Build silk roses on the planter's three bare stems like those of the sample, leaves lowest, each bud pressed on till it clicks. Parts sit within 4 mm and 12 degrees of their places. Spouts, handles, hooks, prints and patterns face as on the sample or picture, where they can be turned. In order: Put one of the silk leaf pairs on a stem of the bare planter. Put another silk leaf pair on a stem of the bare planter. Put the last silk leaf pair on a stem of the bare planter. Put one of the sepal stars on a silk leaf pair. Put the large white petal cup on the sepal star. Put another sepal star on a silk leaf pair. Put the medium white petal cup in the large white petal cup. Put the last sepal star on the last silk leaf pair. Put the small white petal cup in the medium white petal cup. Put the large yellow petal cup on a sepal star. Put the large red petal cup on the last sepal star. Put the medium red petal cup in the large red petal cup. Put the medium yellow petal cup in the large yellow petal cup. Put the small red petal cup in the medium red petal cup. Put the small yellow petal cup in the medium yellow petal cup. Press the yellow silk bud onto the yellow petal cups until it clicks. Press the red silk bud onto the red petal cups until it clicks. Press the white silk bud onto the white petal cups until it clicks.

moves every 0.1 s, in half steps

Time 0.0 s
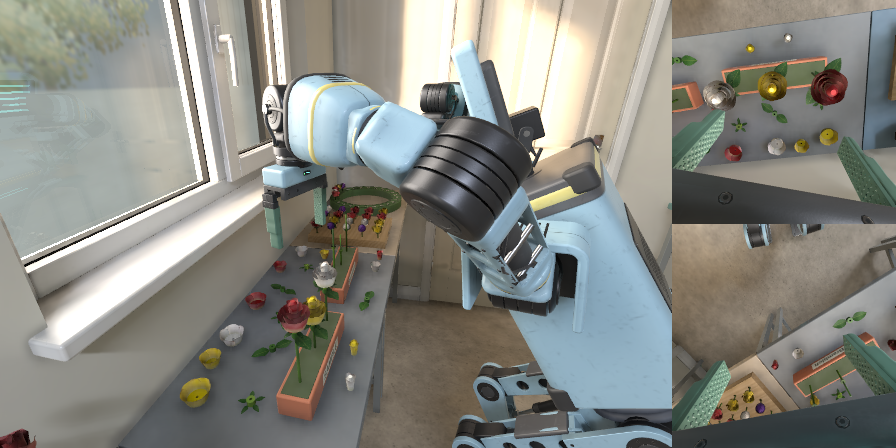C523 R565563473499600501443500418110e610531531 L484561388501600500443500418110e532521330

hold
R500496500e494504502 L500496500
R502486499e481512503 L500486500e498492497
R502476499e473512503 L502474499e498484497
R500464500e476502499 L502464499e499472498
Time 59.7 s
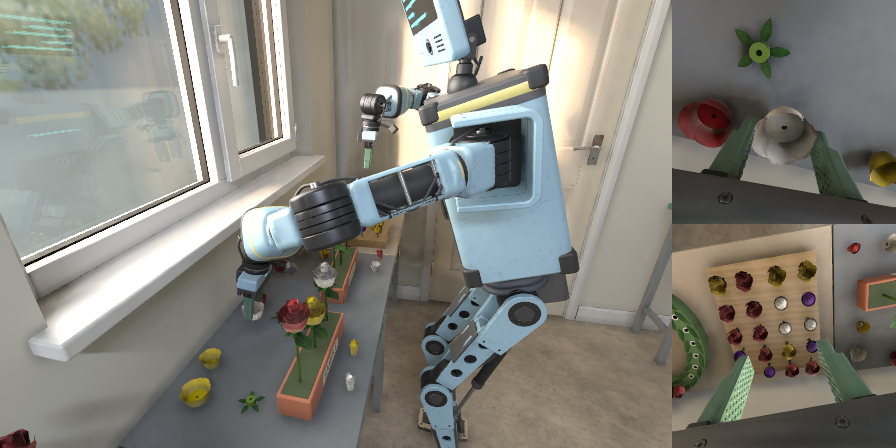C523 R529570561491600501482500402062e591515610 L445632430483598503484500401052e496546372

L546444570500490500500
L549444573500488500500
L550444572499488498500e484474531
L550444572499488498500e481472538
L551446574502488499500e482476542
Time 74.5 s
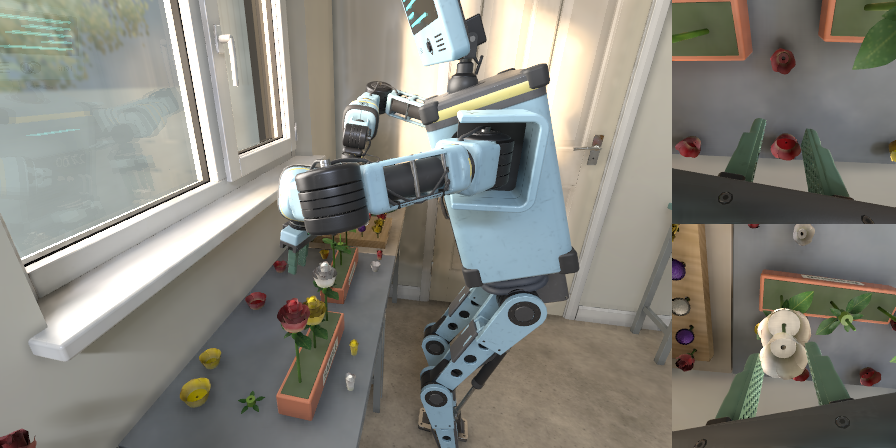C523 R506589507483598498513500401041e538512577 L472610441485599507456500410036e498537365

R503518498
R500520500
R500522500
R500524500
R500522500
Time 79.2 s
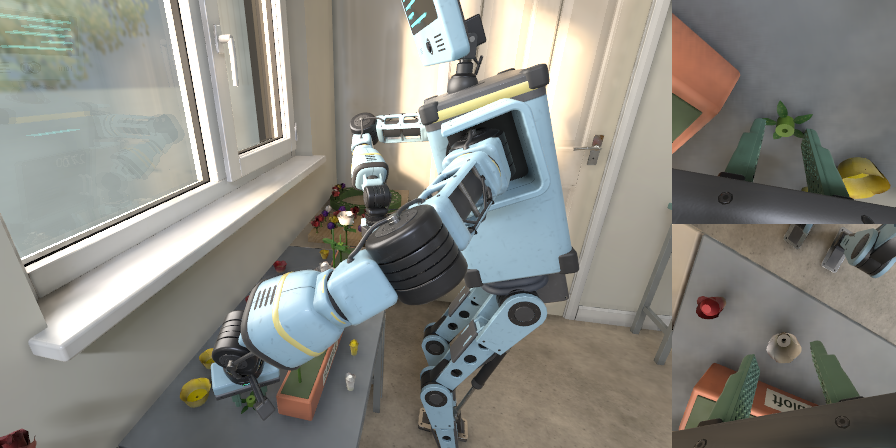C523 R530633495500600500546500411050e526538560 L455641369489594532406500466036e524547340

L500508500500502500500
L500506500
hold
hold
L500500500500500500479
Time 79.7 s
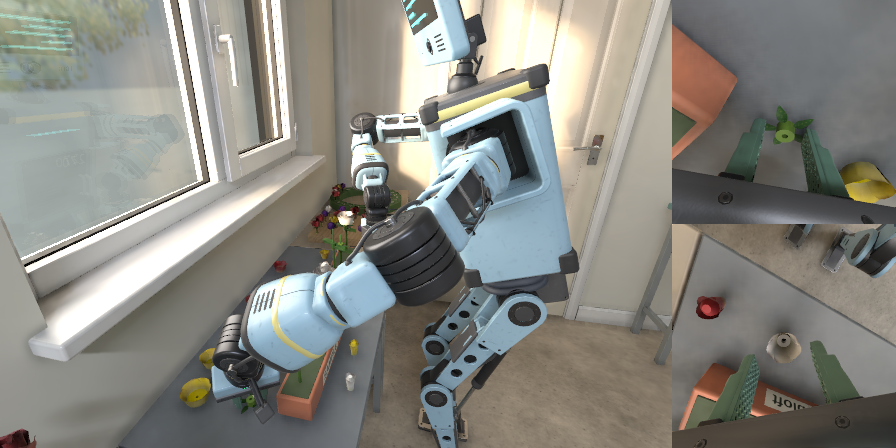C523 R530633495500600500546500411050e526538560 L455643369489594532406500467036e523548341

hold
hold
hold
L498498501500500500497
L497486502
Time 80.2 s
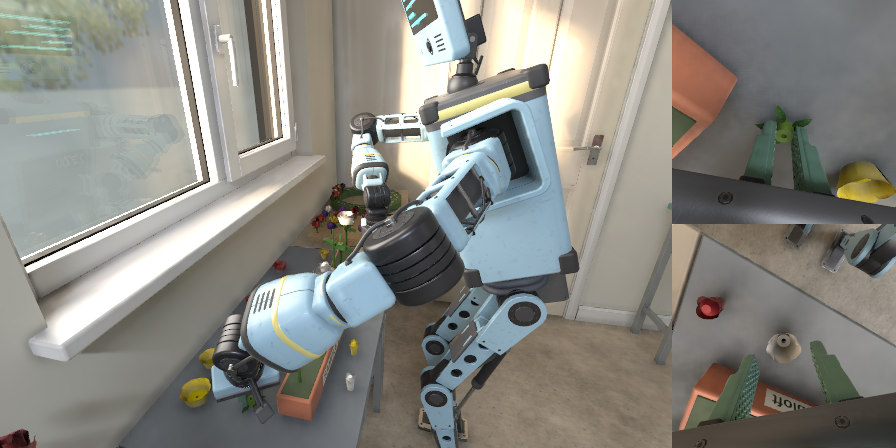C523 R530633495500600500546500411050e526538560 L455642369489594532406501467017e523548341

L493470507
L480454524e496480500
L468442544e484478508
L464430558
L467426568
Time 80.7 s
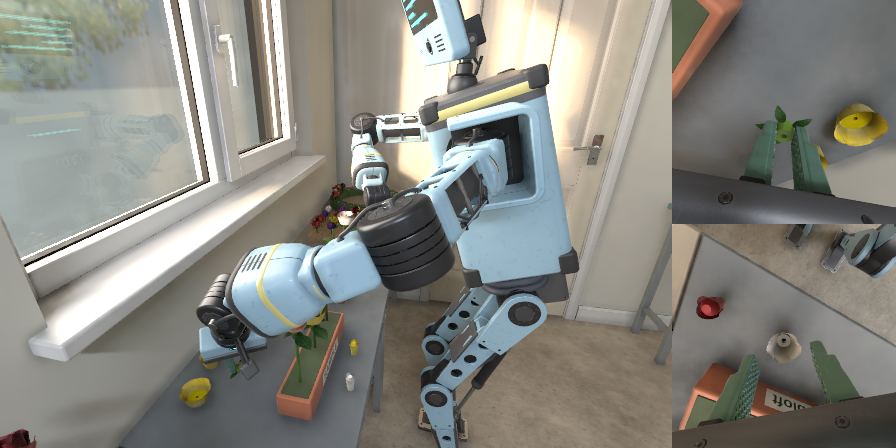C523 R530633495500600500546500411050e526538560 L448627380489594532406500467017e521543341

L478424578
L489428580500498500500
L504432585501492502500
L518436585501486502500
L533442586500482500500
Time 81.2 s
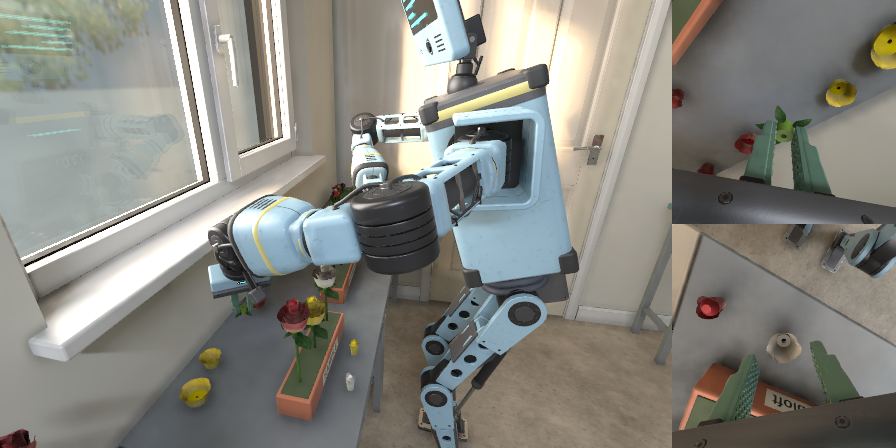C523 R530633495500600500546500411050e526538560 L449608402486594531408499460017e518539343

L544450586502480499500e497480502
L555456584502480499500
L562460579502480499500
L566466579502478499500
L569468580502478499500
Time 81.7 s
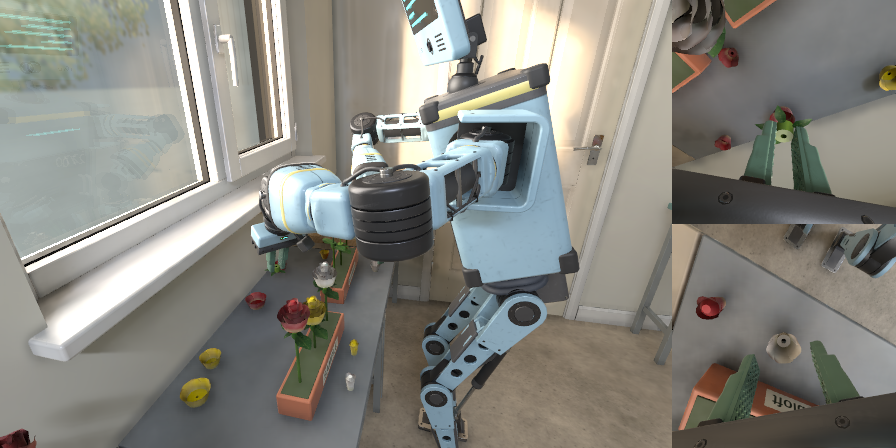C523 R530633495500600500546500411050e526538560 L465597424480594528418500443017e517535344

L569470580502480499500
L567468581502480499500e464484532
L566466582502478499500e453480546
L564466583499480498500e445480558
L555466584499482498500e440480573
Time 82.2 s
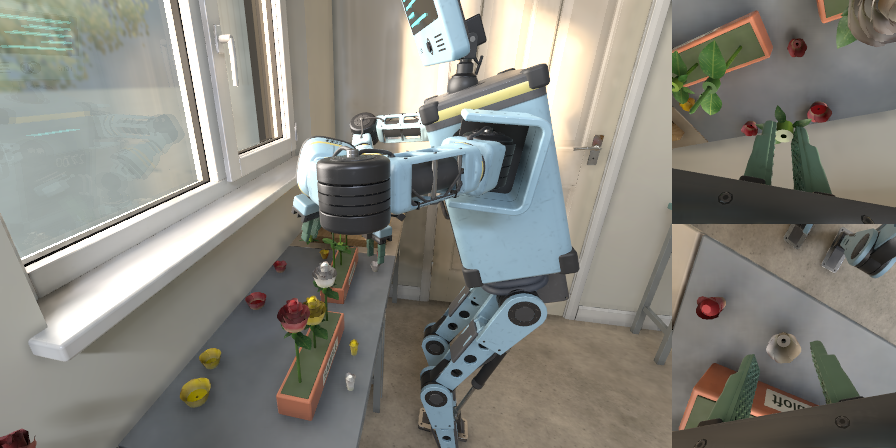C523 R530633495500600500546500411050e526538560 L483588446475594523430499429017e506531355

L547464582502484499500e443478583
L535472568502488499500e455480568
L523480547502492499500
L510490524
hold
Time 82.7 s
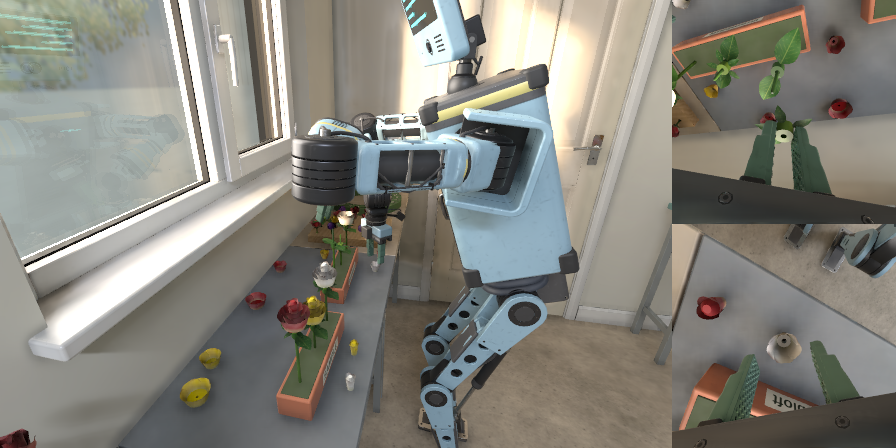C523 R530633495500600500546500411050e526538560 L490583459474594522436500423017e496527371

hold
hold
hold
R498516501 L513506501
R498532501 L528512504
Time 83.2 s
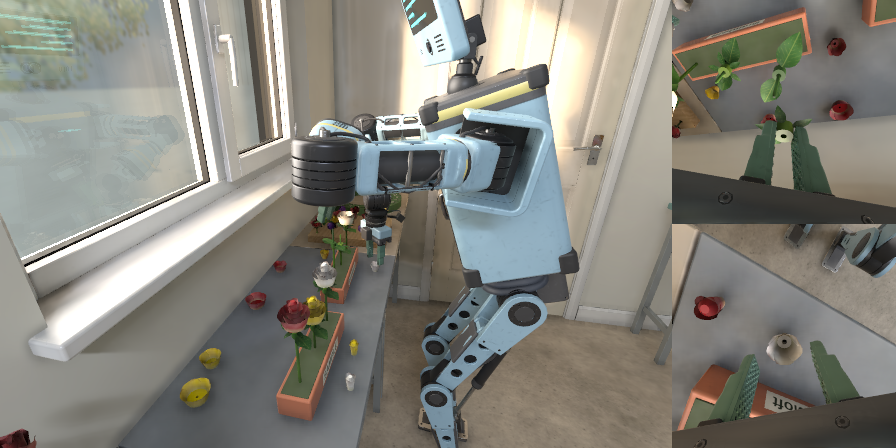C523 R530635495500600500546500411050e526539560 L491584459474594522436500423017e496527371

R500530500 L530516502
R502520499 L523514502
R500512500 L515512502
R500506500 L508510502
L503514501
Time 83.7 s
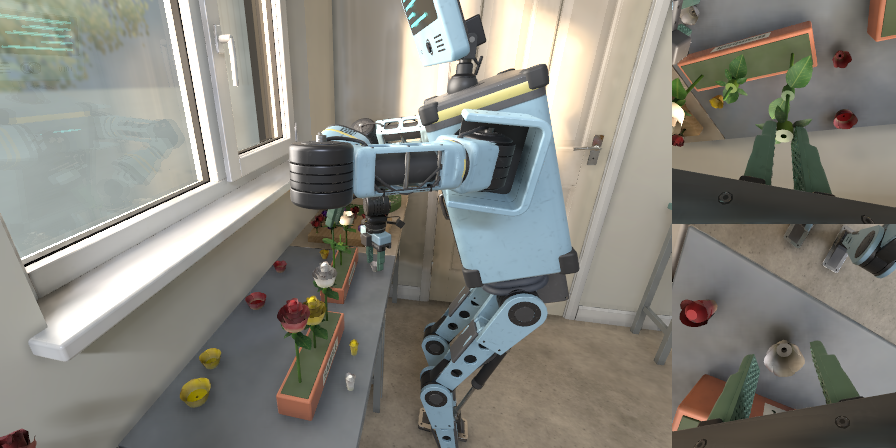C523 R530640495500600500546500411050e526543559 L496587460474594522436500423017e495529373

L500520500
L500526500
L500530500
L500534500
L500534500
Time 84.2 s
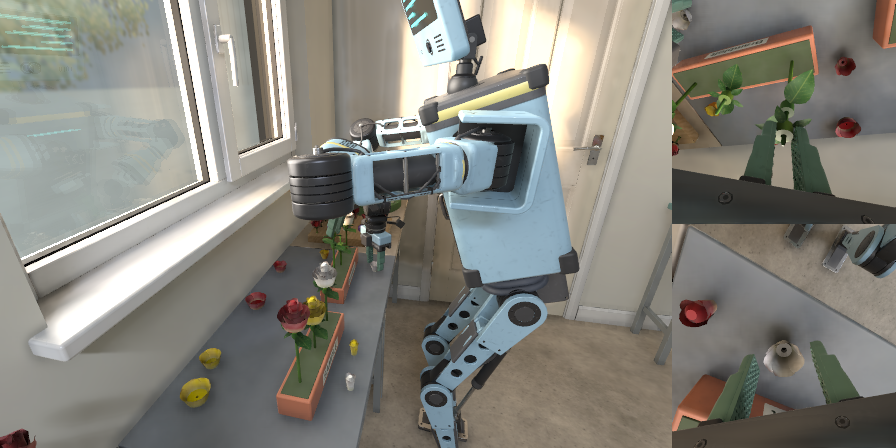C523 R530640495500600500546500411050e526543559 L496595460474594522436500423017e494534373

L500528500e499508503
L500518500
L500508500
hold
R500500500
hold
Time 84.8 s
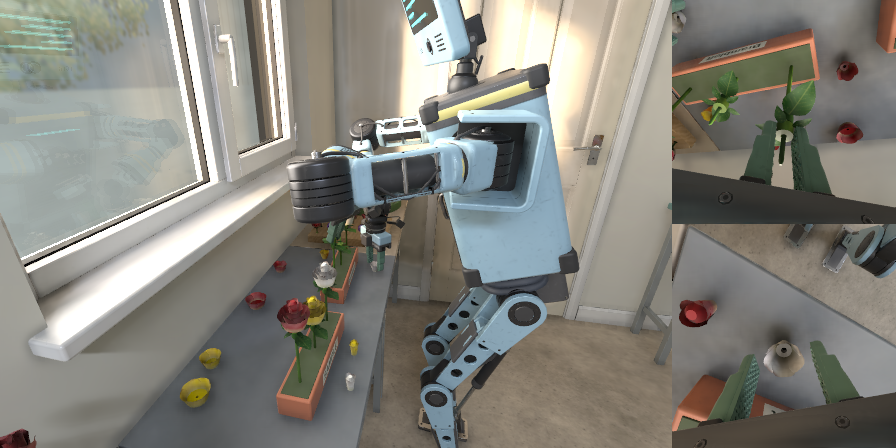C523 R530640495500600500546500411050e526543559 L496598460474594522436500423016e494535373

R500500500500500500480 L500498500500500500515
hold
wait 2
R500500500500500500496
hold
R500496500 L500498500
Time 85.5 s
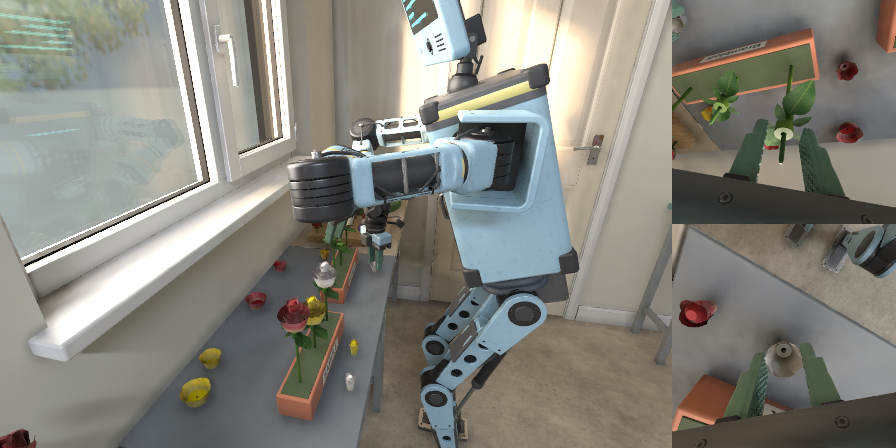C523 R530640495500600500546500411032e526543559 L496598460474594522436500423031e494535373

R503480501 L500478500
R504458500 L500458500
R507430500 L499452498
R508410502500498500500 L496456493500498500500
R499400503500496500500 L482460476499492498500
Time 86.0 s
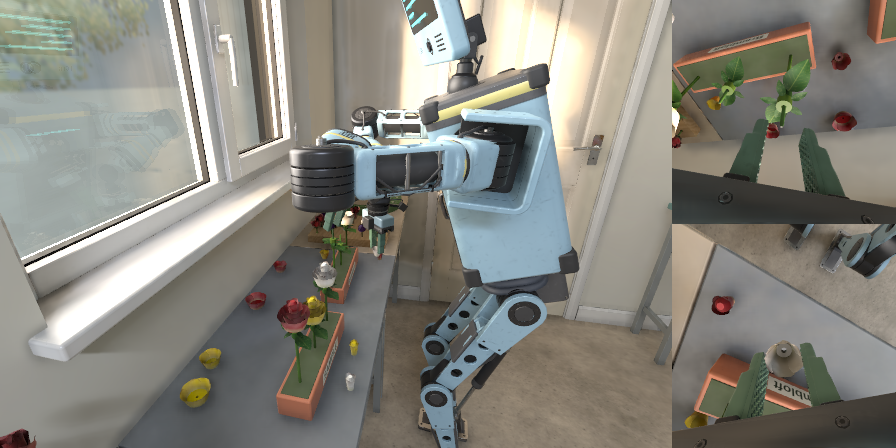C523 R531622495500600500547500412032e526533562 L495588458473594522437500423031e495530372

R489398502499492498500 L470464455498486497503
R474398504501490497500e517424515 L454472434498480497500
R464400506502488499500 L443480420496476498506
R453406508500490500500 L438494413496474498500e546498438
R442414513500490500500 L437508415498472497508e544506446
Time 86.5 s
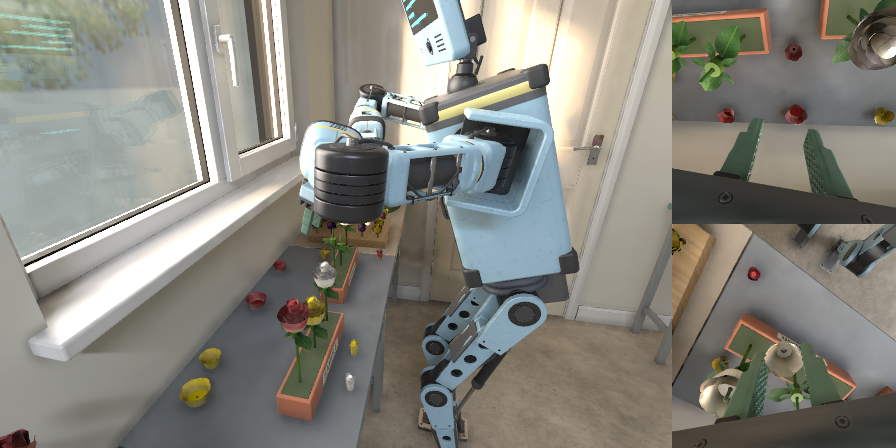C523 R522595497500600500555500416032e532514567 L481582439473595514454500411047e505528357

R431432522500490500500 L437526419498472497500e537512458
R427452527500492500500 L439540422498470497507
R436474526500494500500 L441548426498470497500
R453496520 L444556429498470497508
R476502510 L446560433500468496500
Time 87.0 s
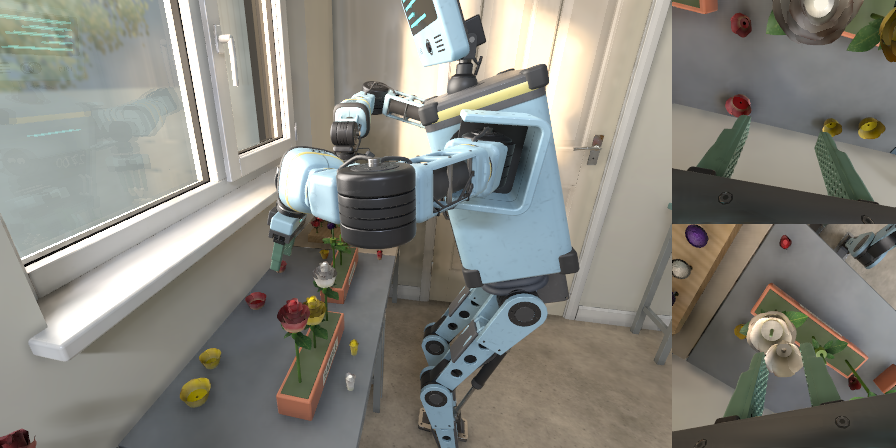C523 R507587503501600500560500420032e534511571 L465595419474596505481500402063e513533348

R490502504 L446564433500468496507
R498500501 L447566434500468496500
L449564438500470496506e496512505
L447562439500470496500e493510507
L446562437498470497500e489514512
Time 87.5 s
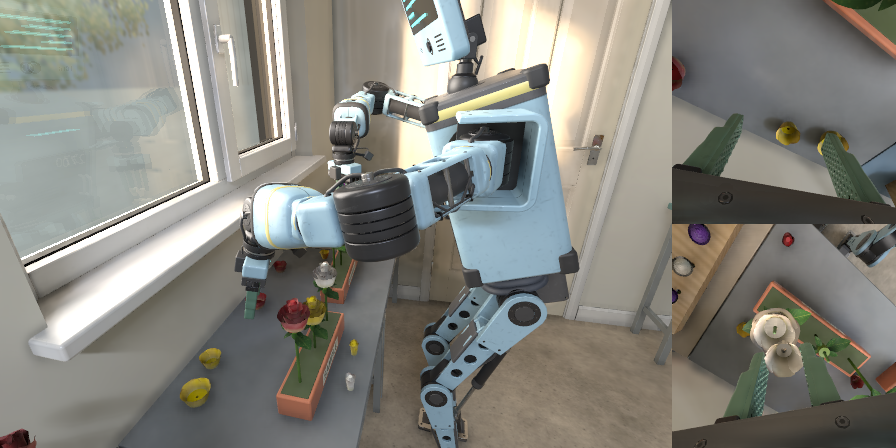C523 R506587503500600500560500420032e535511571 L450612401479598498511500401076e513537348

L446562433500470496500
L441552433501472497500
L442550430501474497500
L442546430501474497500
L444544429501476497500
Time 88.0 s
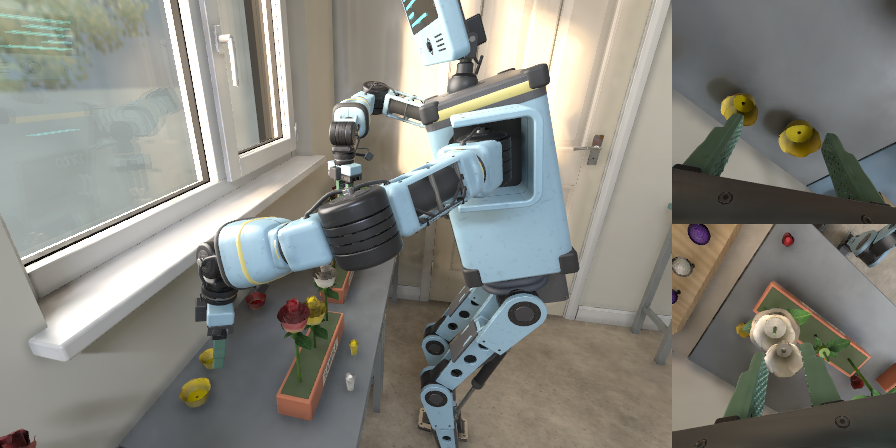C523 R506587503500600500560500420032e535511571 L434627382484598493536500407076e508543353

L447540434500478500500
L459532450500484500500e479518530
L474522469500490500500e482510523
L487510487
hold
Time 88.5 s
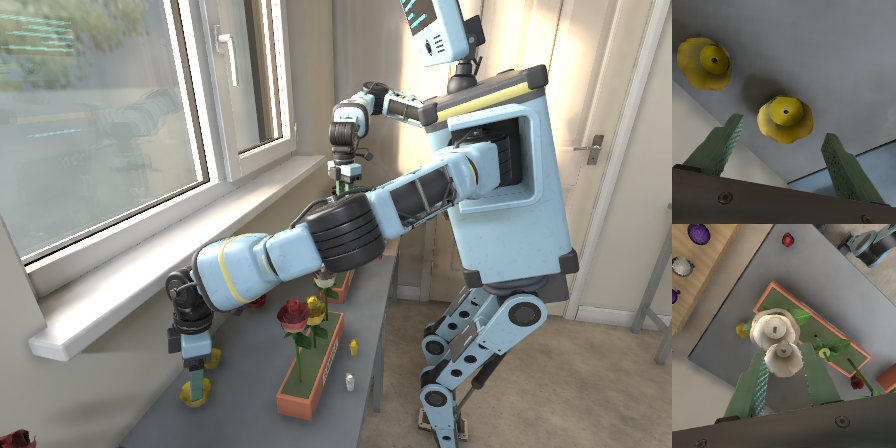C523 R506587503500600500560500420032e534512571 L427633373485599492546500411076e503548360

L500500500
hold
hold
hold
R501510509 L499518498500492500500
R503518519 L499536498500486500500
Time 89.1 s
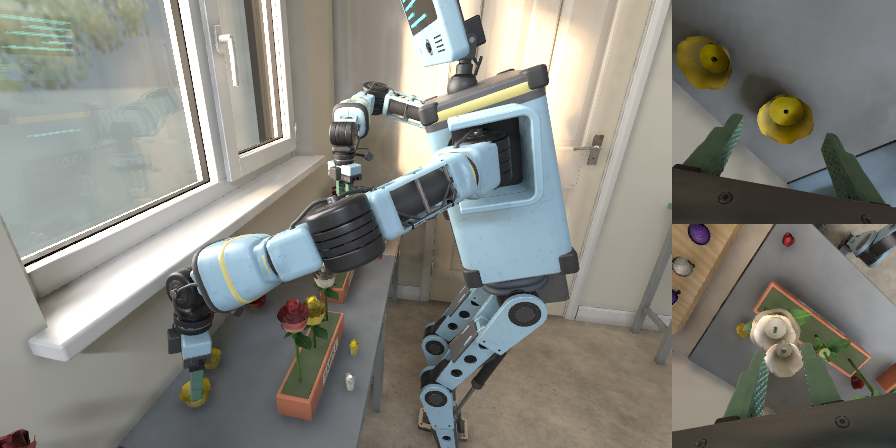C523 R506587504500600500560500420032e535512572 L426634372485598492548500412076e503549361

R502520518 L500538500500490500500
R502518511e503502505 L498526501
R502518503 L500516500
R500520500 L500508500
R500528500
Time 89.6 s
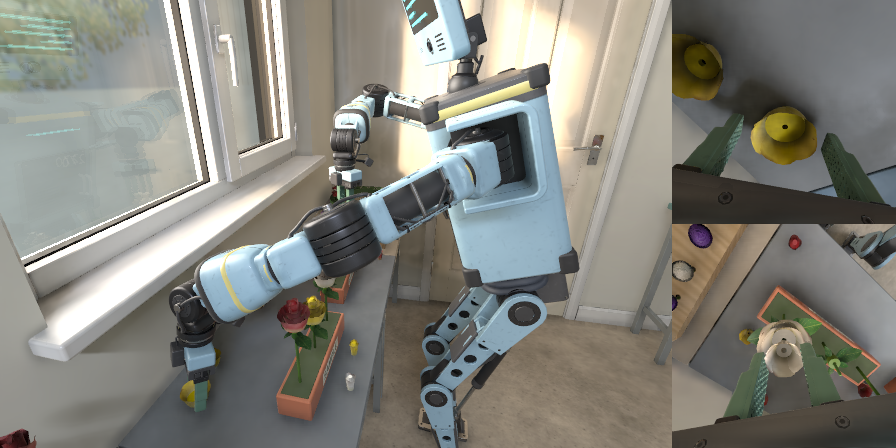C523 R507593506500600500560500420032e535514573 L426641372485599491552500414076e502552364

R500526500
R500518500
hold
hold
hold
